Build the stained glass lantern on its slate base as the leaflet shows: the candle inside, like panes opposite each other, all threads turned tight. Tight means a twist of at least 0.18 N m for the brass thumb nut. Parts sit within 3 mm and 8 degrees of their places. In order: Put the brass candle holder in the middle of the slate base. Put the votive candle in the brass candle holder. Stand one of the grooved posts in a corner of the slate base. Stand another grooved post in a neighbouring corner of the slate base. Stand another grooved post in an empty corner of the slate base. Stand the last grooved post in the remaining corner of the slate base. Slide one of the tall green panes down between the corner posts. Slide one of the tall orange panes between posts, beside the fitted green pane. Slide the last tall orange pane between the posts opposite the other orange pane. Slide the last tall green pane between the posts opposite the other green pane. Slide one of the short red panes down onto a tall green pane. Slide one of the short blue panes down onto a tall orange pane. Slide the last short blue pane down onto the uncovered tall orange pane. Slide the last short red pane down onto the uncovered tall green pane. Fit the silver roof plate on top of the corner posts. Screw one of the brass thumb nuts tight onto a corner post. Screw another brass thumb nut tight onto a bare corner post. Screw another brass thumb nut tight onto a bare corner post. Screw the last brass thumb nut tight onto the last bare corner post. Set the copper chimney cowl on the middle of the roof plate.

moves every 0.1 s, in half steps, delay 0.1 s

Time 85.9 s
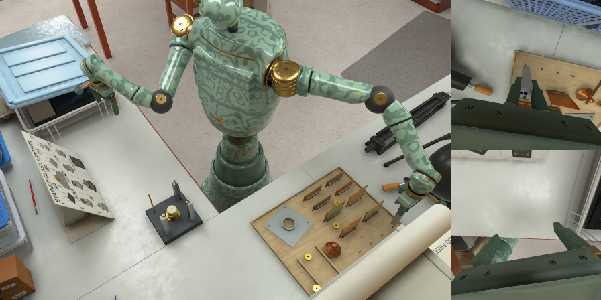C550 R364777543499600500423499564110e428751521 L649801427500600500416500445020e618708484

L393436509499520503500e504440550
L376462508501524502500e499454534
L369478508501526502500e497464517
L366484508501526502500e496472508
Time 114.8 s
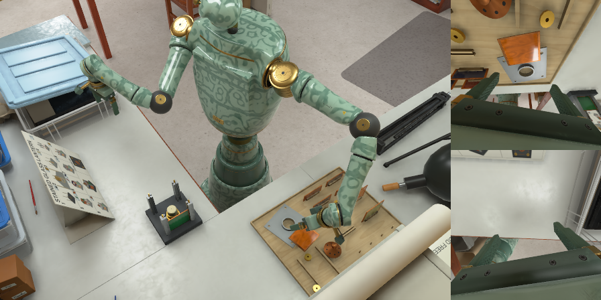C550 R364778543499600500423499564110e427751521 L563814420462586535414482451105e600722454

L514516488527474501500
L514518488527474501500
L512522489523478499500
L512528492521482498500
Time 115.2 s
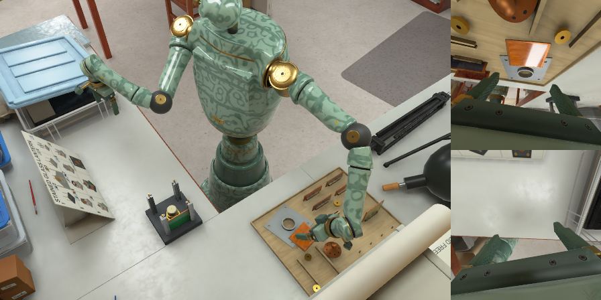C550 R364778543499600500423499564110e427751521 L565818418454577543426493433105e592730448

L507530496513488498500
L503526498504494499500
L503518501
L501510502500500500500
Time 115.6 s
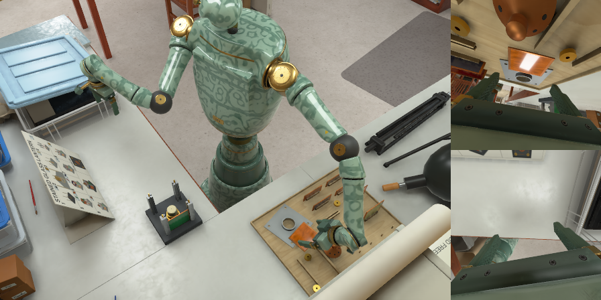C550 R364778543499600500423499564110e427751521 L567824417451574546431499427105e586737446

L500506500
hold
hold
hold
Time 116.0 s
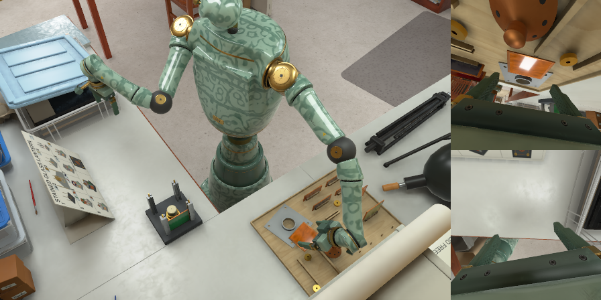C550 R364778543499600500423499564110e427751521 L567825417451574546431499427105e585738446

hold
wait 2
L498516501
L498532504
L496538505
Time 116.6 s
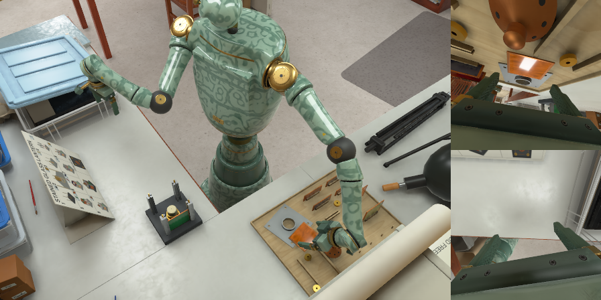C550 R364777543499600500423499564110e427751521 L566828417451574546431499428105e583741446

L498534501498502501500
L500520500
L500506500500500500500
L501500502
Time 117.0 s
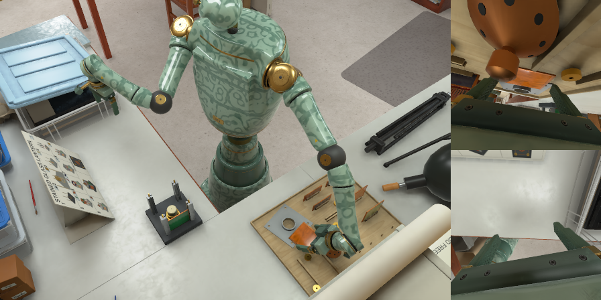C550 R364778543499600500423499564110e427751521 L566833417451574546431499428105e579747446

hold
hold
L500500500
L500504500
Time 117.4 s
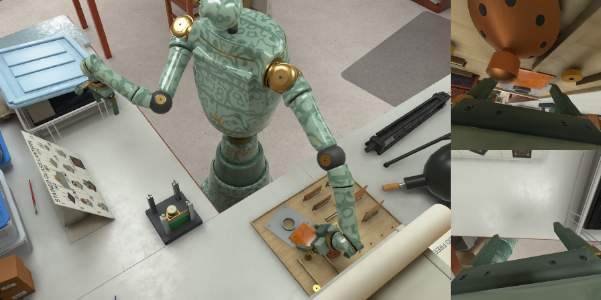C550 R364778543499600500423499564110e427751521 L566833417451574546431499428105e579747446

L500508500
L500508500
L500508500
hold
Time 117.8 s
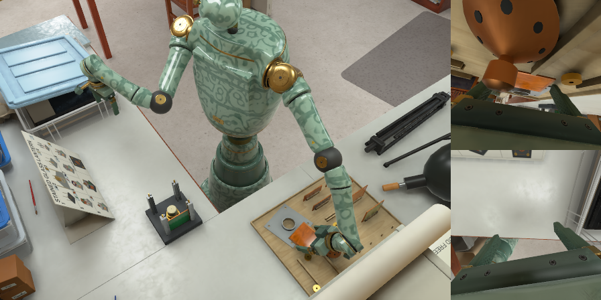C550 R364778543499600500423499564110e427751521 L566835417451574546431499428105e576751446

hold
hold
L501500502500500500460
L501500502500500500460
L500500500500500500460
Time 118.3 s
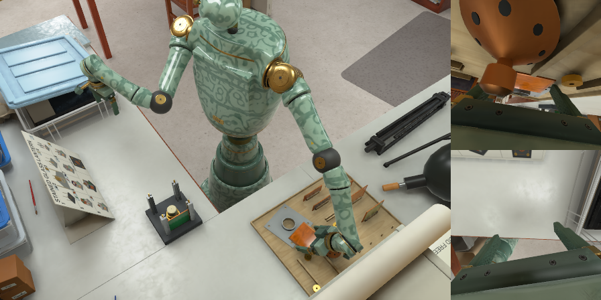C550 R364778543499600500423499564110e427751521 L566836417451574547431499428097e576751447

L500500500498500501490
L500500500500500500490
L500500500500500500490
hold
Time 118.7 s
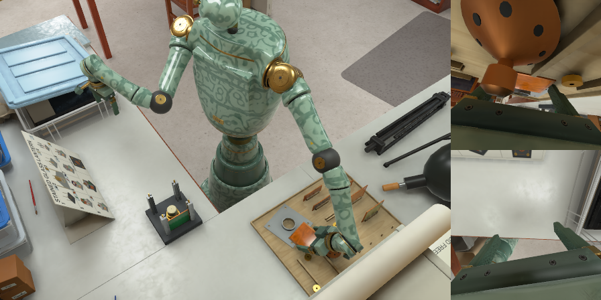C550 R364778543499600500423499564110e427751521 L566836417451574547431499428097e575751447

hold
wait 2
L500482500
L501462502500498500500
L505442504506490494500
